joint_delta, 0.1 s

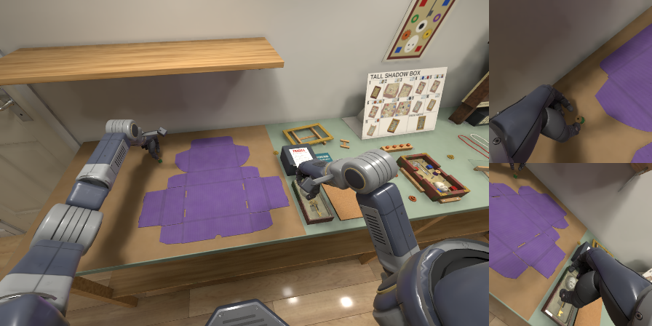R joints 72 36 -64 128 38 -98 12, 410 -247 144, 0 0 -100, 99 14 0, 24, tips 15 19 124, 15 74 125, 7 43 74, -10 40 66, -21 39 59. L joints 19 66 -45 35 37 -55 5, 741 257 56, -1 0 -100, -100 1 1, 14, tips 15 -26 124, 15 -67 125, 7 -43 74, -10 -40 66, -22 -39 60. Torso joints 559. Base. Camera 113 -14 620, 67 -11 -74, -17 -99 0

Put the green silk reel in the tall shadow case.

R500500500500500500500501t500500500i500499500m500500500r500500500l500500500 L502495499504496505502499t500500500i500500500m500500499r500500499l500500500
